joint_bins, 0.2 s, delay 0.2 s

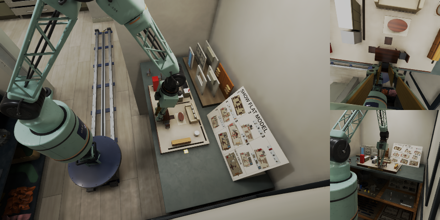R joints 9 40 113 -2 43 -3, 632 -100 85, -28 2 -96, -8 -100 0, 25. Torso joints 176. Base. Camera 540 -605 949, 14 52 -84, 96 -28 -1

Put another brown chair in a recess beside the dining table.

128 129 128 128 127 128 23 128 128 128 128
